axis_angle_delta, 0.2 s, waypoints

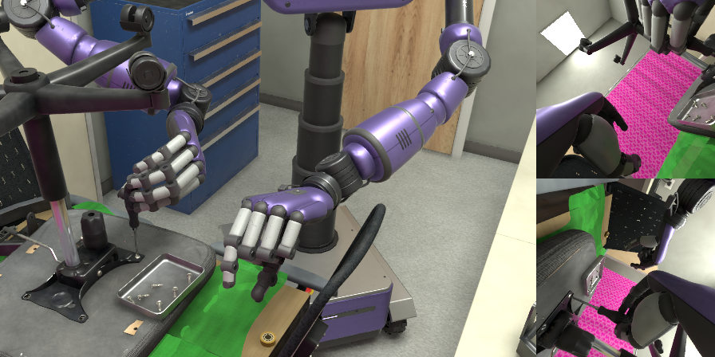R 543 -649 906, 47 -86 -20, 88 47 5, 26, tips 25 56 217, 37 107 219, 7 109 219, -21 102 213, -48 106 191. L 812 -474 846, 55 -51 -66, -27 64 -72, 45, tips 27 -33 218, 27 -132 220, 11 -76 130, -17 -71 116, -37 -68 104. Camera 1647 -705 1605, -81 26 -52, 29 96 2

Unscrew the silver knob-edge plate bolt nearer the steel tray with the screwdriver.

right position: -0.2 -0.2 -0.1; rotation: 0.05 0.05 1.00 8.5; gripper: 1.1; thumb: 0.3 2.7 -0.8; index: -0.1 -1.6 -0.5; middle: 0.1 -1.0 -0.4
left position: 0.0 0.0 0.0; thumb: 0.0 0.0 0.0; index: 0.0 0.1 0.0; middle: 0.0 0.0 0.0; ring: 0.0 -0.1 0.0; little: 0.0 -0.1 0.0
